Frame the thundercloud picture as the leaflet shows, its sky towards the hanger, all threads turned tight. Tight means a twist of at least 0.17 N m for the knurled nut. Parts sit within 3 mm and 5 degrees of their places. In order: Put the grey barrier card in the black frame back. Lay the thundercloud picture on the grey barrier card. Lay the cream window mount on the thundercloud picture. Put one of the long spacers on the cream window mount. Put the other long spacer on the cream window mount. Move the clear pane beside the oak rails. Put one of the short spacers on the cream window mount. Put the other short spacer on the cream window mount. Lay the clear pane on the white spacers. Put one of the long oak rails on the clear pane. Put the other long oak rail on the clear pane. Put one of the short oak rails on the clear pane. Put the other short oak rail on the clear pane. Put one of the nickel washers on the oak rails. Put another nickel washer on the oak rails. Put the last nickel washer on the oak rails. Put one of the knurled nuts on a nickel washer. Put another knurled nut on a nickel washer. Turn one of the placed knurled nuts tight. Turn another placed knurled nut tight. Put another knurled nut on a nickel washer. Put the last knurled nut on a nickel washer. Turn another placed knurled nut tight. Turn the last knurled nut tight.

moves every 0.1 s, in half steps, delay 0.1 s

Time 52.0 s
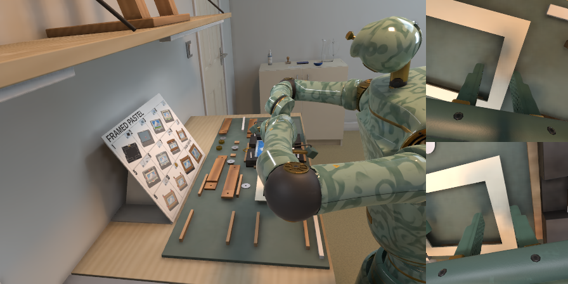C524 R544632469497599485520515597037e568583545 L537630432503599514482515403037e527573353

R500466494 L504466506
R501454496 L504454508
R502450507 L504450518
R503454520 L505454532
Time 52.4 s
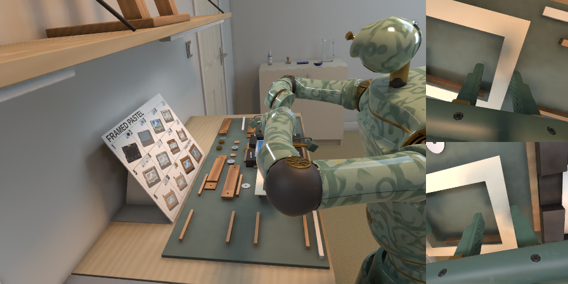C524 R544626469497599485521515597037e568579545 L537624432503599514482515403037e528570353

R504466540 L506464551
R507480556 L509478567
R508490569499500502500 L509488580
R510496576 L510494589
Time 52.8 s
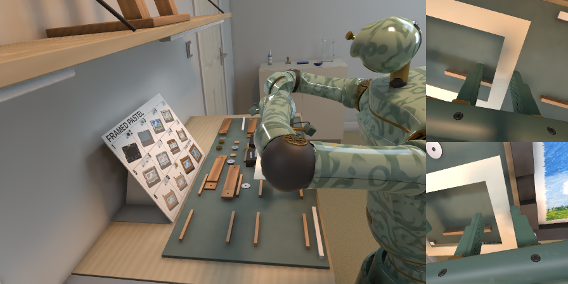C524 R545619477497599485521516597037e574575551 L538617441503599514482514403037e527564362

R510498581 L513498592e497506588
R510498581 L513498592
R510498581 L511498591
R510498581 L511498591504500501500
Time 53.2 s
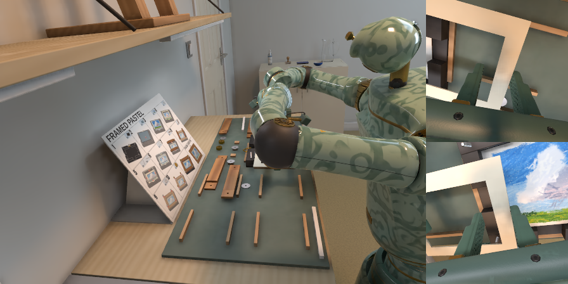C524 R547618495497599485521515597038e590576561 L540617459503599514482514403037e527563380

R511498579 L511498591
R510500581 L511498591
R512502577 L511500590
R511502573 L511502585
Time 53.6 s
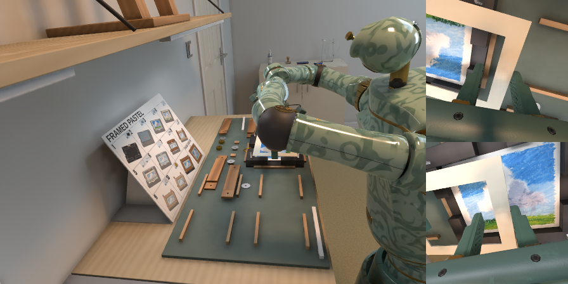C524 R550618513497599484521516596037e605577567 L541617477503599513482514403037e531563399

R508504559 L510502570
R505506543500498500500 L508504552
R504508523 L506506534
R504508508 L503506520
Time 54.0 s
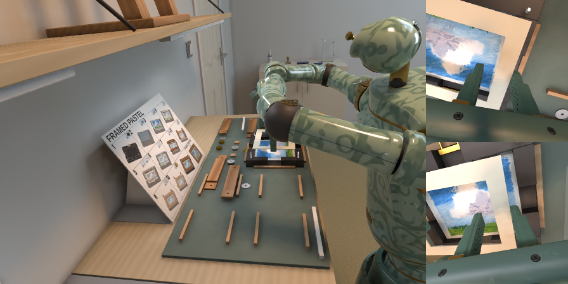C524 R552620527497599485521516597037e615578569 L543618491503599513482514403037e537565412

R503504499 L503502510
L504500506
hold
hold
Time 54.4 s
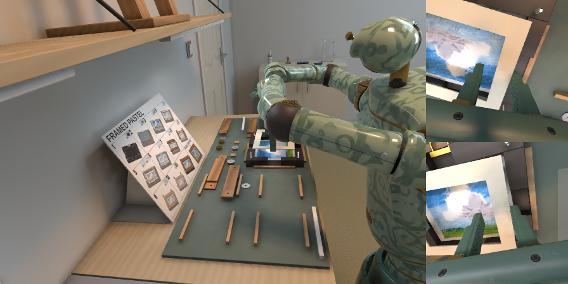C524 R552621529497599485521515597037e616578569 L543619493503599514482514403037e538566414

R501506496501496496500 L508510507506496496500
R501514496503494493500 L512520507508494490500
R502520494501494492500 L509526505508494490500
R502522494500496494500 L504526506507496494500
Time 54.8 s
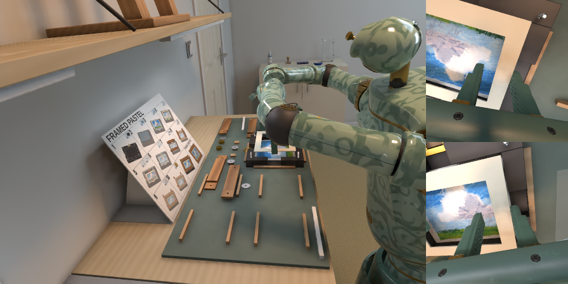C524 R552623530501599487519512597037e615578569 L544622493506598516485517403037e537568413

R502518494 L504520506
R500512494 L502510505
R499506491e498494499 L501504503503500499500
R498504489497500501500 L499502502
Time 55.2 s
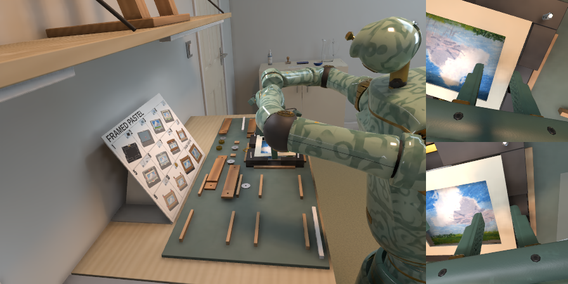C524 R552626530503599488519511598037e614579569 L544626494508598517486518403037e536572412

R497504490497500503500 L499500502501500503500
R499506491493498506500 L501502503500500506500
R500510494493498508500 L502502505500500506500
R500512494493500506500 L502504505498498506500
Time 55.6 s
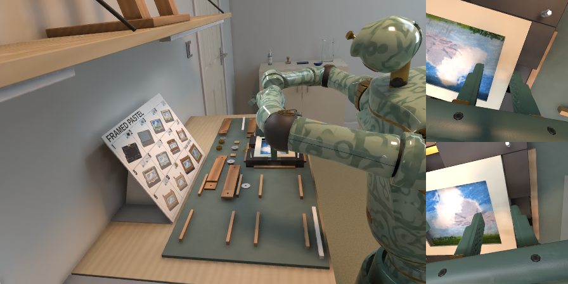C524 R551628529500599487519513597037e614579569 L543627493505599516485517403037e536571412

R503512493494500504500 L502508505
R502512494 L504510506502500501500
R502508494 L504506506
hold
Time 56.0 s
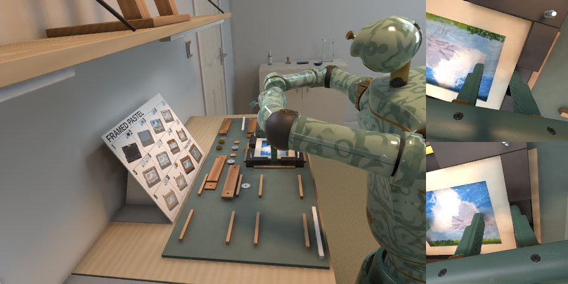C524 R552631529498599485519515597037e617580569 L543629493503599514485515402037e537571414

L504502506
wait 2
L503502503
R501500496 L504502501
R502500501 L503502497
R502498505 L502500494
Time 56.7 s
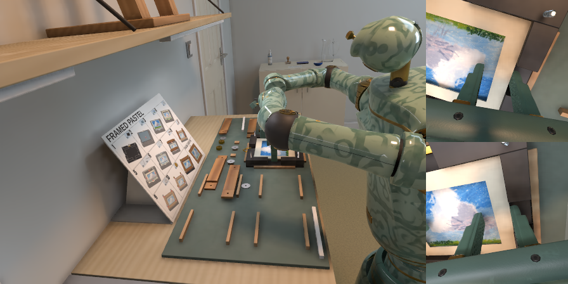C524 R552631529498599485519515597037e617580569 L543629493503599515485515402036e537571413

R504490506 L500488494
R502480505500500500500 L499472491
R500460504 L499452485
R499444504502504501500 L499438474e492470476
